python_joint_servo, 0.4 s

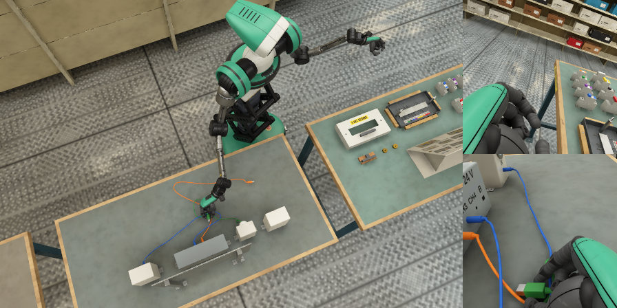R joints 9 27 35 76 -23 -65 111, 375 -744 14, 51 -39 -77, -61 -79 0, 7, tips 16 31 124, 16 63 125, 6 43 73, -10 40 63, -22 39 59. L joints 10 22 42 120 8 -76 73, 442 591 255, 82 1 -57, 0 -100 -2, 6, tips 18 -32 106, 18 -62 108, 6 -43 74, -10 -40 66, -22 -39 60. Torso joints 323. Base. Camera 755 -925 1948, -27 25 -93, 71 71 -1
right.servo_j([0.162, 0.479, 0.611, 1.331, -0.409, -1.134, 1.935])
right.gripper.move(0.007)
right.move_thumb(0.016, 0.031, 0.124)
right.move_index(0.016, 0.063, 0.125)
right.move_middle(0.006, 0.043, 0.073)
right.move_ring(-0.010, 0.040, 0.063)
right.move_little(-0.022, 0.039, 0.059)
left.servo_j([0.172, 0.380, 0.740, 2.089, 0.134, -1.321, 1.274])
left.gripper.move(0.006)
left.move_thumb(0.018, -0.032, 0.106)
left.move_index(0.018, -0.062, 0.108)
left.move_middle(0.006, -0.043, 0.074)
left.move_ring(-0.010, -0.040, 0.066)
left.move_little(-0.022, -0.039, 0.060)
torso.move(0.323)
base.move(0.000, 0.000, 0.000)

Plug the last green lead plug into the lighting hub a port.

right.servo_j([0.151, 0.499, 0.609, 1.381, -0.378, -1.185, 1.914])
right.gripper.move(0.009)
right.move_thumb(0.015, 0.031, 0.124)
right.move_index(0.015, 0.061, 0.125)
right.move_middle(0.006, 0.043, 0.074)
right.move_ring(-0.010, 0.040, 0.066)
right.move_little(-0.021, 0.039, 0.060)
left.servo_j([0.169, 0.378, 0.741, 2.088, 0.134, -1.317, 1.273])
left.move_thumb(0.018, -0.031, 0.106)
left.move_index(0.018, -0.063, 0.107)
left.move_middle(0.007, -0.044, 0.074)
left.move_little(-0.021, -0.039, 0.059)
torso.move(0.324)
